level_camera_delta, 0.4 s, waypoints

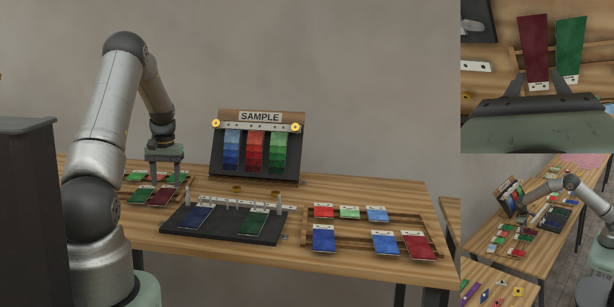R -203 489 1356, 0 100 0, -99 0 15, 60. Base. Camera 533, 0 28 96, 100 1 0

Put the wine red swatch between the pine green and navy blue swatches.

R500520499 B500500500
